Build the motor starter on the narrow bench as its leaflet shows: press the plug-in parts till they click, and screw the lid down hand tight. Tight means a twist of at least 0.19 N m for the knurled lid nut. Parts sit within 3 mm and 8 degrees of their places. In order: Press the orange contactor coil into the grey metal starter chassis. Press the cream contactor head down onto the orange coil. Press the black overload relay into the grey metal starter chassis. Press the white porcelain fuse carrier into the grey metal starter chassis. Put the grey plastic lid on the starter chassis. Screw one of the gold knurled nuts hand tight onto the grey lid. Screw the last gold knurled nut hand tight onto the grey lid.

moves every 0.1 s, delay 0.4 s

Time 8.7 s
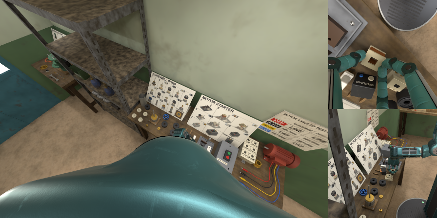C559 R544720297500600500405500532022t500456653i506504652m494503651e505646243

R559482511500514500500
R561497511500513500500
R548510508499509500500
R525517503499505499500
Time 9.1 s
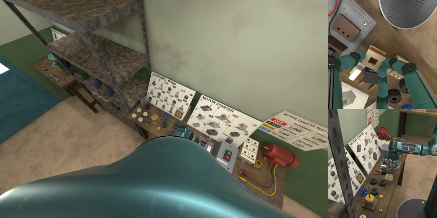C559 R550708298500600500407500537022t500456653i506504652m494503651e506646245

R507515501
hold
R499501500
hold
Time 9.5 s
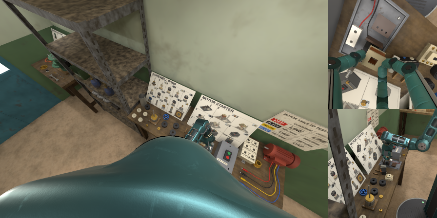C559 R573706302498600500415498553022t500456653i506504652m494503651e518643260

hold
hold
R498505500500499498500
R497510500500499497500
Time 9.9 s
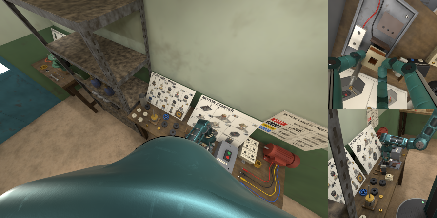C559 R576709303499600500416500554022t500456653i506504652m494503651e520643262

R498510500
R499507501500500499500
R500505501
R500505500
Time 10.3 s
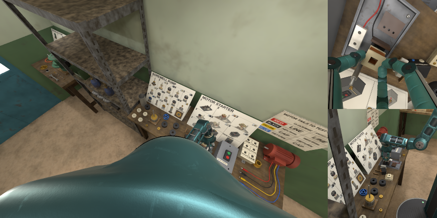C559 R576710303501600500416501554022t500456653i506504652m494503651e519643261

hold
hold
hold
R500503500
